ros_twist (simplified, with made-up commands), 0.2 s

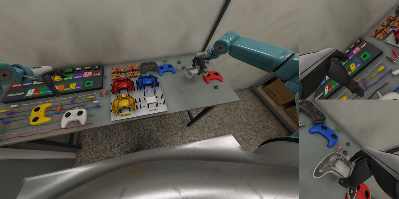R 557 -396 80, -17 -1 -99, 98 -5 -17, 38, tips 16 12 124, 15 86 126, 6 43 67. L 529 360 142, 1 0 -100, -100 0 -1, 96, tips 15 12 123, 21 -106 124, 4 -106 125. Base. Camera 140 -13 530, 50 -10 -86, -19 -98 0

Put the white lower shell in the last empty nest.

right_twist: {linear: {x: -0.064, y: 0.156, z: 0.073}, angular: {x: 0.00, y: -0.09, z: 0.00}}
right_gripper: {position: 0.023}
right_thumb: {thumb_x: 0.000, thumb_y: 0.000, thumb_z: 0.000}
right_index: {index_x: 0.000, index_y: 0.000, index_z: 0.000}
right_middle: {middle_x: 0.000, middle_y: 0.000, middle_z: -0.005}
left_twist: {linear: {x: 0.000, y: 0.000, z: 0.000}, angular: {x: 0.00, y: 0.00, z: 0.00}}
left_gripper: {position: 0.096}
left_thumb: {thumb_x: 0.000, thumb_y: 0.000, thumb_z: 0.000}
left_index: {index_x: 0.000, index_y: 0.000, index_z: 0.000}
left_middle: {middle_x: 0.000, middle_y: 0.000, middle_z: 0.000}
cmd_vel: {linear: {x: 0.000, y: 0.000}, angular: {z: 0.00}}
